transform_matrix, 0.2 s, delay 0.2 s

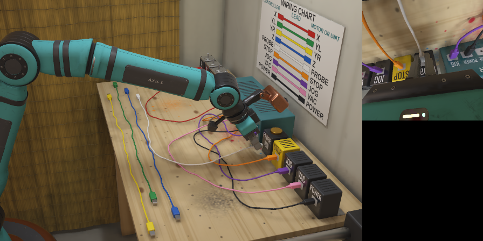R 935 -58 889, 51 6 -86, -10 99 0, 12. Camera 518 -1138 1587, 15 87 -48, 99 -17 0
matrix: -0.853 -0.100 0.513 0.935 -0.084 0.995 0.055 -0.058 -0.516 0.004 -0.857 0.889; gripper: 0.012

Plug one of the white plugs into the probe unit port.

matrix: -0.852 -0.099 0.514 0.942 -0.083 0.995 0.054 -0.057 -0.517 0.003 -0.856 0.889; gripper: 0.000
